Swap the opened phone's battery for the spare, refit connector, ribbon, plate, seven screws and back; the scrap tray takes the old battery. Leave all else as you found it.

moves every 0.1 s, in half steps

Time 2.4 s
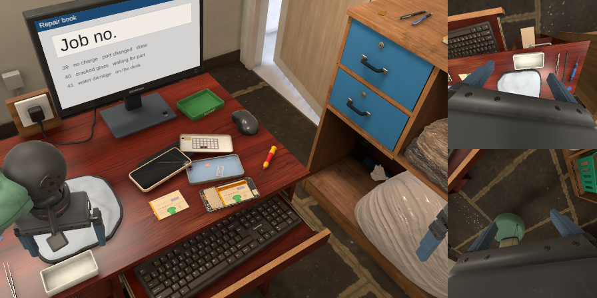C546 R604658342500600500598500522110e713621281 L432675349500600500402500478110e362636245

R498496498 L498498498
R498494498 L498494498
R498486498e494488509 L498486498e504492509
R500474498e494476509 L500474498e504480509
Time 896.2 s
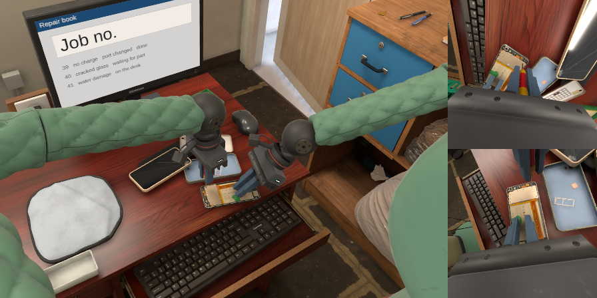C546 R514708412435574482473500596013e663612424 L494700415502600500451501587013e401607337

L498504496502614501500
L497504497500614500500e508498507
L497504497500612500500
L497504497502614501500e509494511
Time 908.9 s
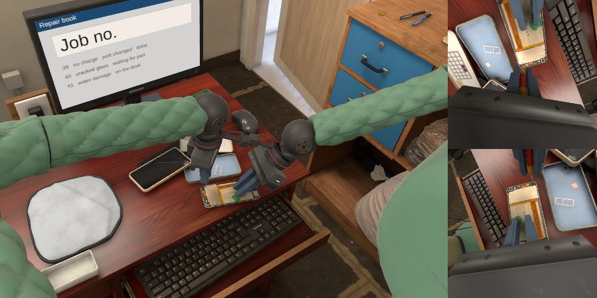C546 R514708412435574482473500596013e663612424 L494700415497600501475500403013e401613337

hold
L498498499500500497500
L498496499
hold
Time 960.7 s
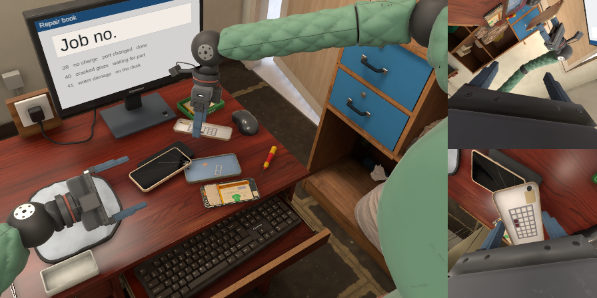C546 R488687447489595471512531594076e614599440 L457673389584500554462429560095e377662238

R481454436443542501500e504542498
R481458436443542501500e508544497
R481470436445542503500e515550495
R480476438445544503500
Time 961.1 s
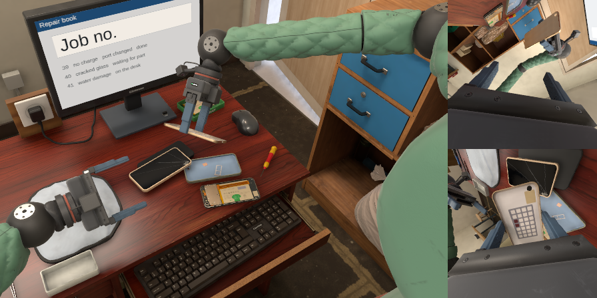C546 R483677432472574438539567563076e619606439 L457673389584500554462429560095e377662238

R480484440442544503500
R479492445444542504500
R479498445443544501500e527568484
R479498445443544501500e530570481
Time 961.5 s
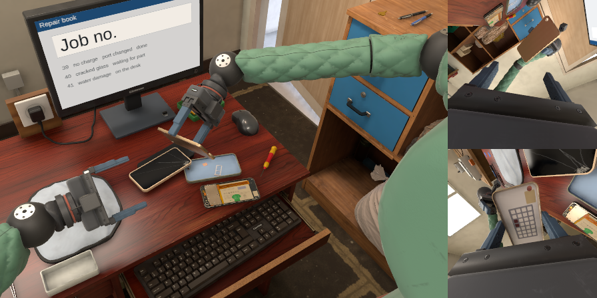C546 R479675422453549427550583523076e626618436 L457673389584500554462429560095e377662238

R481498449445542503500e532572478
R482500453448540502500e528572477
R483500459452538504500e526576473 L501496498
R486502461456534502500e529592464
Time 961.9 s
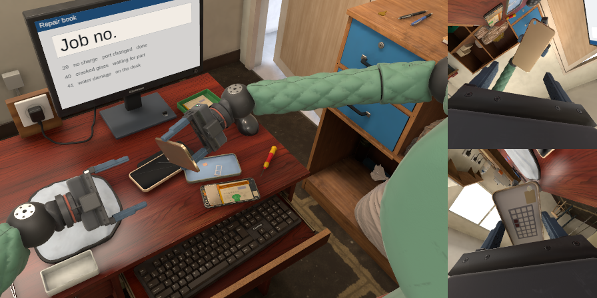C546 R474675412431520431549583475076e635632431 L457673389584500554462429560095e377662238

R488500465462530501500e525606456
R489500472467526501500e521602455
R491500479475520502500e516582461
R495498488485512503500e505556473
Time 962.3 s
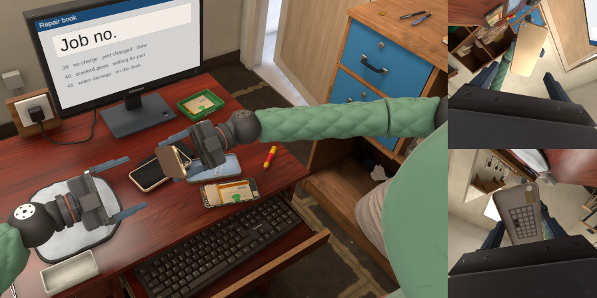C546 R471675405417502445540572443076e641650422 L458673389584500554462429560095e377662238

R500496494493506502500
hold
hold
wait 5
R500498497
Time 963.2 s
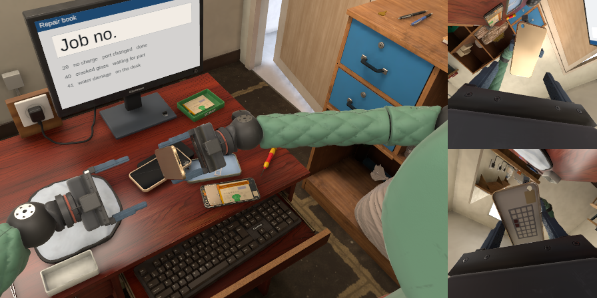C546 R471675405415500447537570440076e642653420 L457673389584500554462429560095e377662238

R498498496
hold
hold
hold
L516494506e511520518
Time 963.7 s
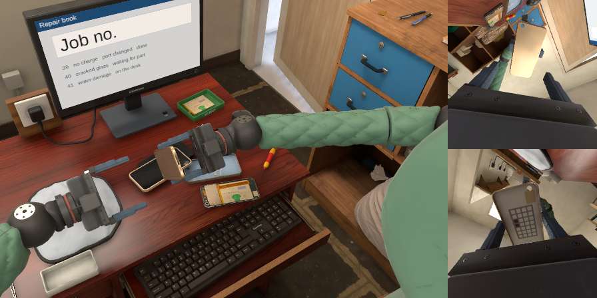C546 R471675404415500447537570440076e641653420 L457673389584500554462429560095e377662238

L531490516e521536528
L550488528e529548543
L559484535e527542555
L559486535e521528558
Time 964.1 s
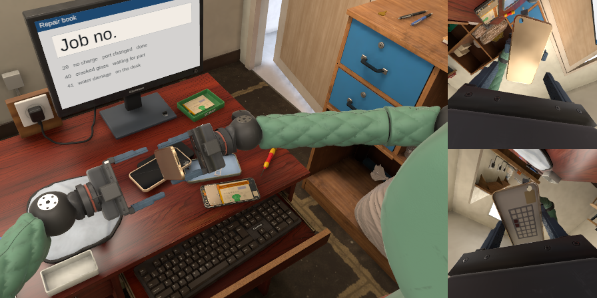C546 R471676404415500447537570440076e641654420 L467671395584500554462429560095e381670245

L549490529500500500500e514514551
L538494520
L526498512
L512498505
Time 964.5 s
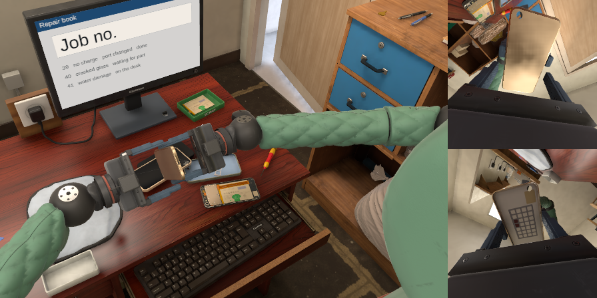C546 R471676404415499447537570440076e641654420 L475670400584500553462429560095e383672253

hold
L501496498
L501496498500500500497
hold
hold
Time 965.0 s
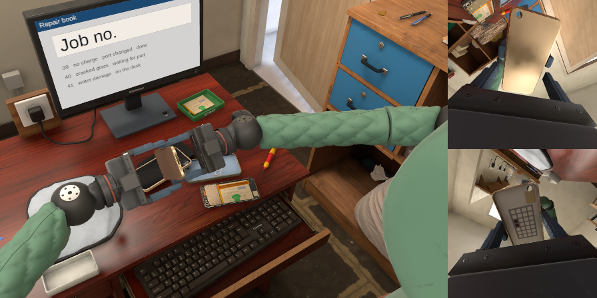C546 R471675404415499447537570440076e641654420 L475670400584500554462429560092e383672253

L500498497500500500497
hold
L500498497500500500497
hold
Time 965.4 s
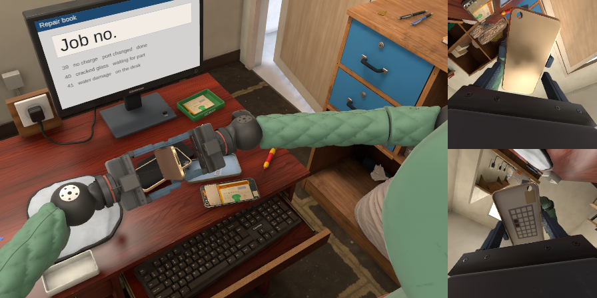C546 R471675404415499447537570440076e641654420 L475670400584500553462430560086e383672253

L501496498500500500497
hold
L501496498500500500497
L500498497
